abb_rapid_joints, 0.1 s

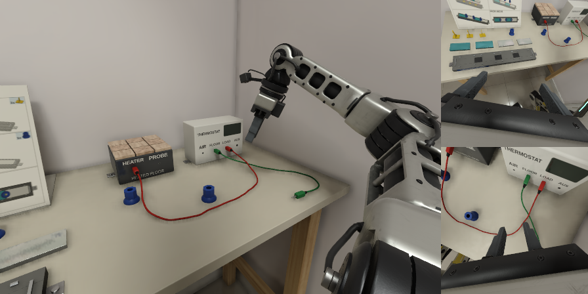R joints 6 99 20 75 -77 99 -28, 378 -571 128, 34 11 -94, 30 -95 0, 36. L joints 22 105 39 134 -48 72 18, 275 192 226, 56 -47 -68, -66 -75 -3, 110. Torso joints 232. Base. Head -52 20. Camera 98 -73 296, 58 -74 -34, -78 -62 0
T_ROB_R: MoveAbsJ [5.8,99.2,19.9,74.9,-76.7,98.9,-27.6], vmax, fine, tool0;
T_ROB_R: g_MoveTo 35.9;
T_ROB_L: MoveAbsJ [21.6,105.0,39.5,134.2,-47.7,72.0,18.4], vmax, fine, tool0;
T_ROB_L: g_MoveTo 110.0;
Set_torso [231.7];
Set_base [0.0,0.0,0.0];
Set_head [-51.7,19.8];

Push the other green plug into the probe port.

T_ROB_R: MoveAbsJ [9.6,97.6,19.3,73.6,-76.4,107.6,-35.3], vmax, fine, tool0;
T_ROB_L: MoveAbsJ [21.6,105.0,39.4,134.2,-47.8,72.1,18.4], vmax, fine, tool0;
Set_head [-51.6,19.9];
